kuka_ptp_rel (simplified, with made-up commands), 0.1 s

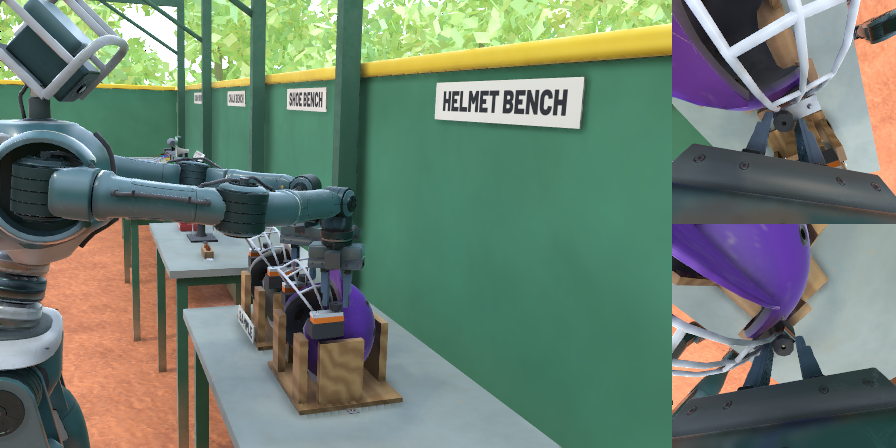R joints 84 14 -89 57 -95 86 -17, 592 -97 237, 2 0 -100, 86 -50 2, 32. L joints 80 19 -81 60 -101 90 -88, 589 132 237, 1 0 -100, -78 62 -1, 32. Torso joints 480. Base. Camera 148 -1361 640, 32 93 -18, 95 -32 3

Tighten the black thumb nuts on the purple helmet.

R: PTP_REL {A1 0.12, A2 -0.15, A3 -0.22, A4 -0.23, A5 0.20, A6 -0.05, A7 -11.07}
R: GRIP(41.9)
L: PTP_REL {A1 -0.20, A2 -0.05, A3 0.41, A4 0.01, A5 -0.38, A6 0.24, A7 10.82}
L: GRIP(40.5)
